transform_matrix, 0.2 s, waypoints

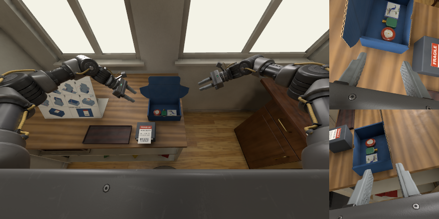R 641 -232 1020, 1 82 -57, 100 -1 0, 41. L 584 200 985, 0 -62 -78, -100 0 0, 60. Base. Head 0 56. Camera 120 1 1519, 56 0 -83, 0 -100 0
right matrix: 0.009 1.000 0.006 0.641 0.570 -0.011 0.822 -0.232 0.822 -0.004 -0.570 1.020; gripper: 0.041
left matrix: -0.001 -1.000 -0.004 0.584 -0.783 0.003 -0.622 0.200 0.622 0.003 -0.783 0.985; gripper: 0.060
base: 0.000 0.000 0.000
head: 0.001 0.976

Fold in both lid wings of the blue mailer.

right matrix: 0.003 1.000 0.005 0.652 0.574 -0.006 0.819 -0.214 0.819 0.000 -0.574 1.020
left matrix: 0.005 -1.000 -0.010 0.638 -0.620 0.005 -0.784 0.214 0.784 0.011 -0.620 1.010; gripper: 0.056
